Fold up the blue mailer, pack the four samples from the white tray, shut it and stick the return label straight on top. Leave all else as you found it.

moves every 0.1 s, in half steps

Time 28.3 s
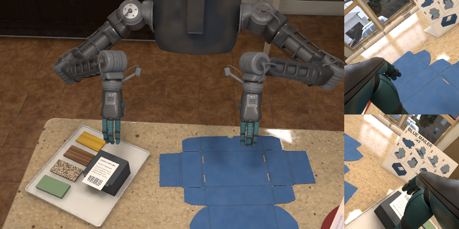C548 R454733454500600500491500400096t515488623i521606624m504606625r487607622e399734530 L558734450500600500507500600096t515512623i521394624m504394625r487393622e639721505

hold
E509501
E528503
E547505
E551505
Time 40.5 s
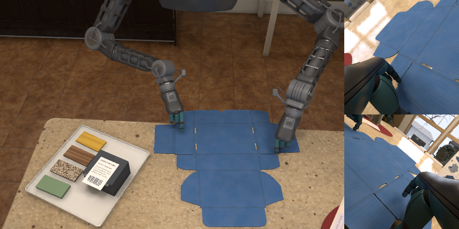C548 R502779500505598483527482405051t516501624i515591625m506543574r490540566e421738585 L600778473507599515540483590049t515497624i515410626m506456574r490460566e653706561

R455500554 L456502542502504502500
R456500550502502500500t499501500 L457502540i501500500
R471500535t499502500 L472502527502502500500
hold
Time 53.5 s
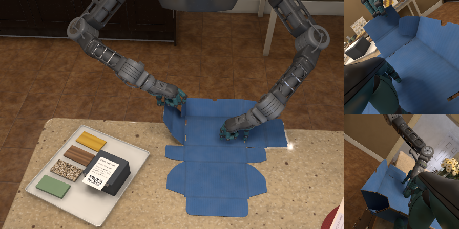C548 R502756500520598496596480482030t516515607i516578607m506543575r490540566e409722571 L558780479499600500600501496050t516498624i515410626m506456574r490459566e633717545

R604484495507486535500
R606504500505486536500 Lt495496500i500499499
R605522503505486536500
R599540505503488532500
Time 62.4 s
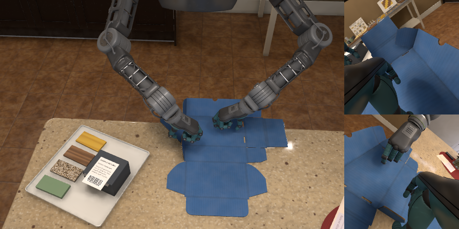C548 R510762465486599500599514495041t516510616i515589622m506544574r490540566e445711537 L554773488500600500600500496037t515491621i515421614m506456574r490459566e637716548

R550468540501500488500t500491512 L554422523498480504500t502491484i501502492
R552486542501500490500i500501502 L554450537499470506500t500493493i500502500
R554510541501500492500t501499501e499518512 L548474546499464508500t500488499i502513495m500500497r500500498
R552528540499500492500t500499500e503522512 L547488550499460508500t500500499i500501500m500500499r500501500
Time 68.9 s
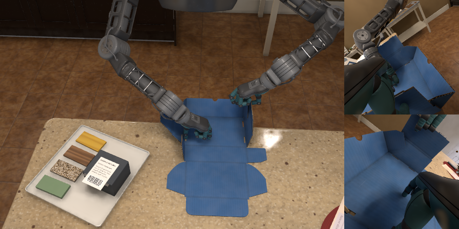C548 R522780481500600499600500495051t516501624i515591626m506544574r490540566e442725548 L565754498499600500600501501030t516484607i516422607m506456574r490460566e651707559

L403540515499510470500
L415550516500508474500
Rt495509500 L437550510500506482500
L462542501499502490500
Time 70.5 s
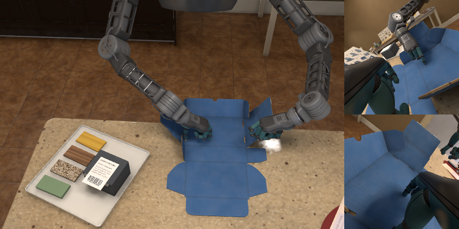C548 R522780481500600500600500495051t515502624i515592625m506544574r490540566e442725548 L580760459477597498597523510029t516484607i516422607m506456574r490460566e636714546

L532588497496468524500
Ri500493501 L528586501496470522500
L518558502497480514500
hold
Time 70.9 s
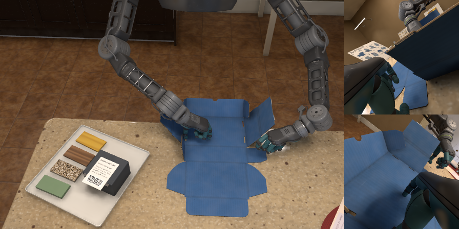C548 R522780481500600500600500495051t515502624i514592625m506544574r490540566e442725548 L585776459464593490589537527029t516484607i516422607m506456574r490460566e636722553

Rt495514500
hold
Ri500492501
Ri501492501
R499524506t496514501
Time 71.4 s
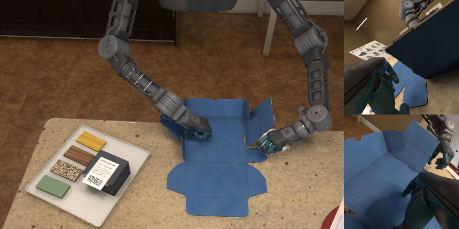C548 R522780481500600500600500495050t515502624i515592625m506544574r490540566e442725548 L585776459464593489588538527029t516484607i516422607m506456574r490460566e636722553

R499504510e490498503 L500506502
R502484520e480494504 L500510502
R510480547t500505500 L498512502
R520486570t503493500i500502500 L496512502
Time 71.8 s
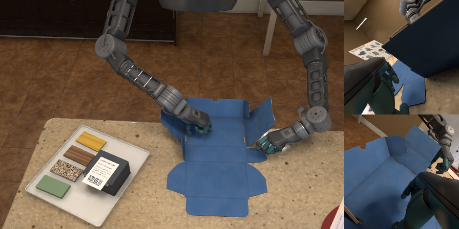C548 R523777487500600500600500495035t512514625i516584626m506544574r490540566e439725549 L585777459464593489588538527029t516484607i516422607m506456574r490460566e636723553

R526500586t503489499i499506499 L498512502
R526502586t502491499 L498512502
R523506580t501495499 L498512500
R518510569t501498500 L498512500
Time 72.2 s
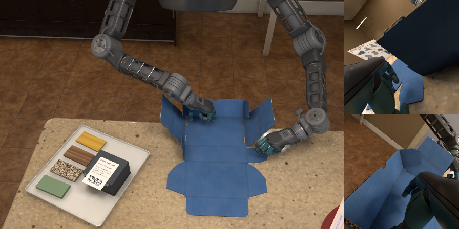C548 R528778503500600500600500495048t515503624i515590625m506544574r490540566e434728555 L585780459464593489589538527029t516484607i516422607m506456574r490460566e635723553

R512518543i500501500 L498512502
R506522518 L500512502
R502518502
R500510500
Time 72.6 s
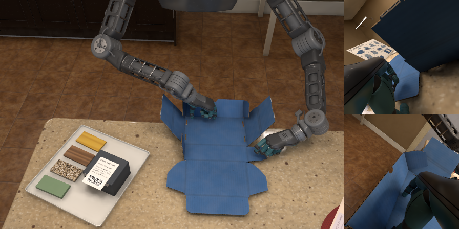C548 R529780507500600500600500495051t515502624i515591625m506544574r490540566e433730558 L585781459464593489589538527029t516484607i516422607m506456574r490460566e634724553

hold
hold
hold
Rt499502500 L488498499497504506500
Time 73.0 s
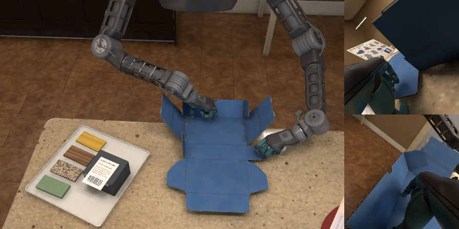C548 R529780507499600500600501495051t515502624i515591625m506544574r490540566e433730558 L585781459464593489589538527029t516484607i516422607m506456574r490460566e634724553

L476498500495506512500
L466498501497506512500
R498504496t499503500 L468500503
R501490484 L478500502
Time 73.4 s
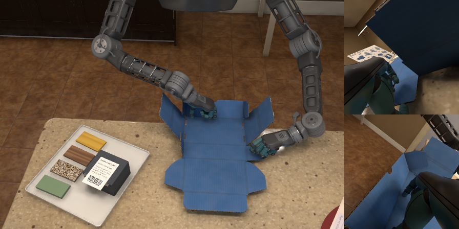C548 R529780507499600500600501495050t515502624i515591625m506544574r490540566e433730558 L579781459458590489587544524030t516484607i516422607m506456574r490460566e631726552

R503474466 Lt501500500
R507476439t500501500
R507490421
R503508425t501499500 L500502500
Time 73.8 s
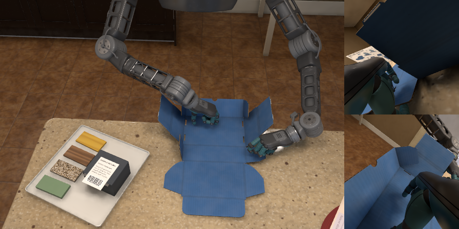C548 R530777495500600501600500495048t515504624i515591625m506544574r490540566e438728552 L578781459458590489587544524030t516484607i516422607m506456574r490460566e630726552

R503520442
R503530468
R501532488 L496498500500500498500
R498526500 L484478503501506490500
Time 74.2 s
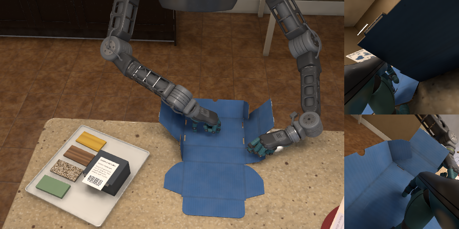C548 R532780488500600500600500495051t518501624i516590625m506544574r490540566e444727549 L577781459459590489587543524030t516484607i516422607m506456574r490460566e630726552

Rt497502501 L470456505504512480500
Rt496503501 L454448504505514471500
L442458505507512465500e501460462
Rt495504500 L428476508507512461500
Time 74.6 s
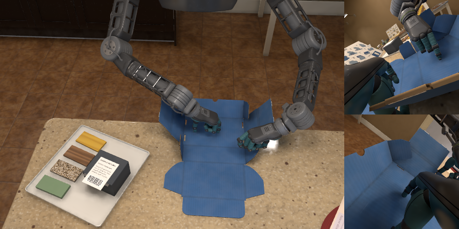C548 R532780488500600500600500495051t518500624i515590625m506544574r490540566e444727549 L569772460478597496596523517030t516484607i516422607m506456574r490460566e632720547

Rt495505500i499502500 L421492509505512461500t499499500
Rt494505500 L415518510505512467500
Rt494506500i499502500 L419536509504510474500
Ri499502500 L432550508503506484500
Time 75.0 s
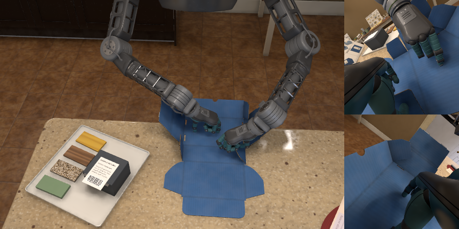C548 R532780488500600500600500495051t517501624i515590625m506544574r490540566e444727549 L553776462499600500600501510030t515484607i516422607m506456574r490460566e623717538

Rt493506500 L454548504499504492500
R494518505 L498508500499508492500
R494508503t492506500 L538464497501514486500
R496498502i499501500 L571444490501512486500t501500500
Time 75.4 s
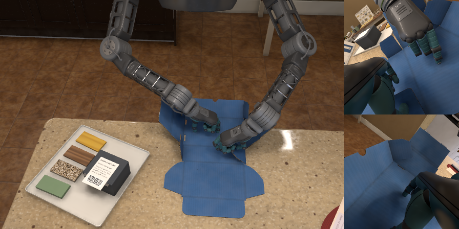C548 R531780489499600500600501495049t513504624i515592625m506544574r490540566e444727549 L555776462506600500600494503029t515483607i516422607m506456574r490460566e619717536

R498488500t494504500i500499500 L583458486501510488500
R500480502t499502500 L589470486501510486500
R502476500t504497500i501499500 L585478484500512482500e523464492
R500484500t505496500i501499500 L555486489e513474493
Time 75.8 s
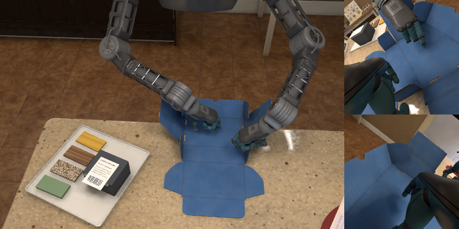C548 R531776489500600500600500495047t512506624i515591625m506544574r490540566e443726549 L572770459516599499599484496029t516483607i516422607m506456574r490460566e625711535

L524496494499504494500
hold
hold
hold
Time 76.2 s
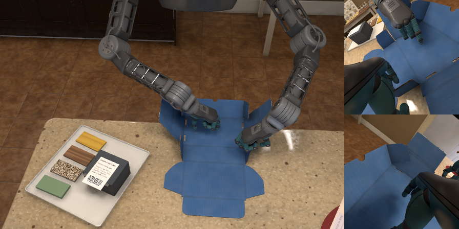C548 R531776489500600500600500495049t514504624i515591625m506544574r490540566e442726549 L573770459517598499598483495029t516483607i516422607m506456574r490460566e625709534

hold
hold
R500500498
R502500498
R502500498
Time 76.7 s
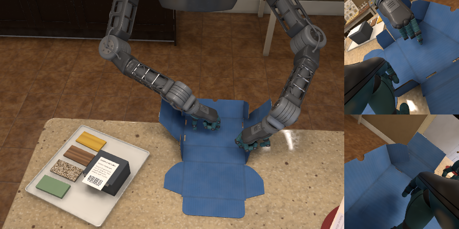C548 R531776489500600500600500495049t514504624i515591625m506544574r490540566e443725549 L573770459517598499598483495029t516483607i516422607m506456574r490460566e625709534

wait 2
Lt500501501i500499502m500500501
Lt501505508i500493510m500500511
Lt501514515i502483516m499489532
Lt498522514i505477513m499459546
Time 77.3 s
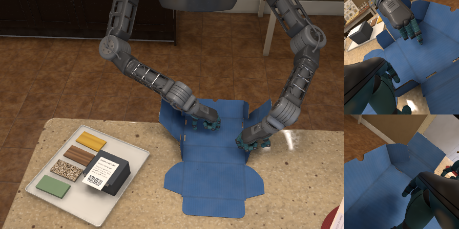C548 R531776488500600500600500495049t514504624i515591625m506544574r490540566e443725549 L573769459517599499598483495039t517490616i516413619m506458585r490460566e625709534

L500504500t499522507i507482506m499445541
Lt499513502i506492501m501442526
Lt500505500i503498500m501464505
Lt499502500i502510505m501468497
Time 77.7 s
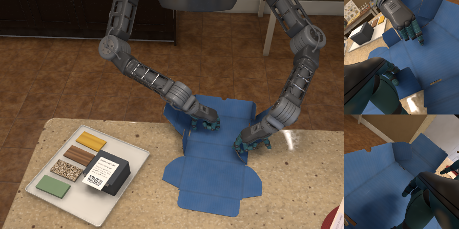C548 R531776489500600500600500495049t514503624i515591625m506544574r490540566e443726549 L572770459517599499599483495096t516511623i524386621m506408627r490460566e625709534

Li500511505m501473495
Li499512505m501476495
Lt500501500i500503501m501490496
Li500498499m501499499
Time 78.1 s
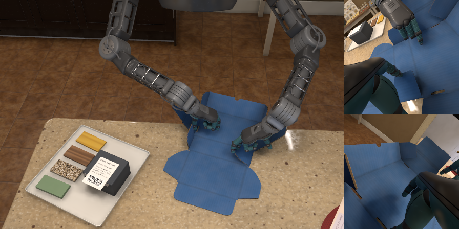C548 R531776489500600500600500495049t514504624i515591625m506544574r490540566e443726549 L573770459517599499598483495096t515512623i524397625m507380622r490460566e625709534

Rt501498500i500502500m500500502 Lm500510503
Rt500494501i503506501m499502518 Li500497499m499513504
Rt500489500i506509500m499520539 Lm499511503
Rt500488499i506509500m500544546 Lm499509502
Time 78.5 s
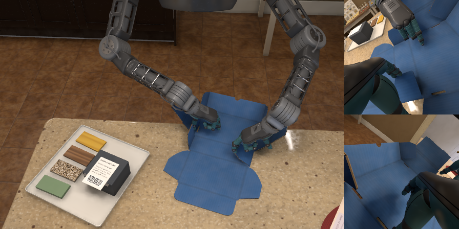C548 R531776488500600500600500495059t515498625i518597626m505547595r490540566e443725549 L573770459517599499598483495096t515512623i524393624m507389624r490460566e625709534

Rt501490498i505509498m501553531 Li500501500m499508501
Rm501540511
Rt501496499i502503499m501523500 Lm500507501
hold
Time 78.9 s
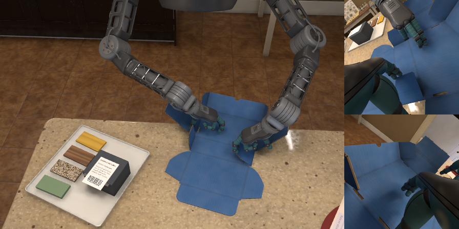C548 R531776488500600500600500495096t515488623i523606624m506602626r490540566e443725548 L573770459517599499598483495096t515512623i524395624m506393625r490460566e625709534

Lm500505502
hold
hold
hold
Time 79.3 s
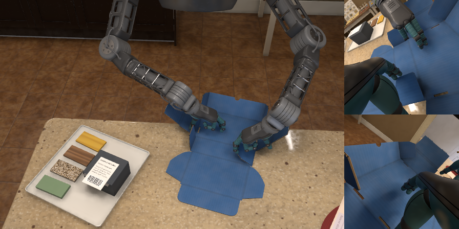C548 R531776488500600500600500495096t515487623i524606624m506606625r490540566e443725548 L573770459517599499598483495096t515512623i524394624m506394626r490460566e625709534

R510502503500504500500t500509502i500486501m500490500 L504502498504504498500t500495502i500510502m500501500
R518502504500508500500t500512501i500485501m500488500 L503502494506506495500m500499499
R525502506500510500500t500514501i500494500m500488500 L503502492506510495500i500508501
R525502506500512500500t500505500i500497500m500495500 L503502492506510495500t500494501i500504500
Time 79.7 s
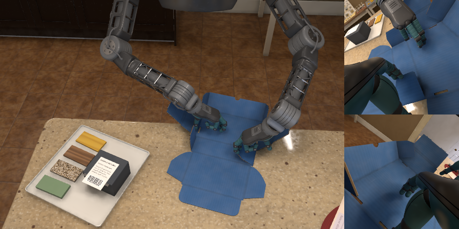C548 R534776489500600500600501491079t515499624i524593625m506595625r490540566e444726549 L574770458519598501598481491094t515508624i524404626m506393625r490460566e622708532

R525502508500512500500m500499500 L505502493508510495500t500495500i500503499
R525502506500512498500t500507501i500493501m500497500r500501499 L505502493508510495500i500504500
R524502504498510498500t500501500i500499500m500499500r500501500 L505502493508510495500t500497500i500505500
R525504506500510500500t500509500i500496500m500496500r500500499e508502497 L503502492506508495500t500496500i500506500
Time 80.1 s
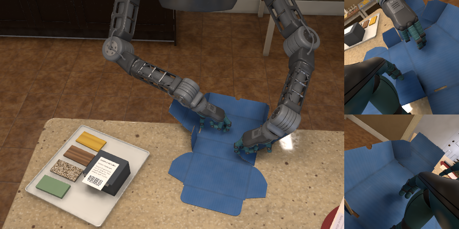C548 R539776490500600500598500483071t515504625i524589626m506592625r490540565e446727549 L574770456521598505596480483087t515502625i524409625m506392625r490460566e616707529

R525504508500510500500t500497500i500502500m500499500r500500501 L505502493506508495500t500496500
R523502506500512500500t500498500i500502500 L505502493506510495500t500497500i500505500
R523502506500512500500 L505502491508510495500t500496500i500505500
R523504506500510500500 L503504492508510495500i500505500
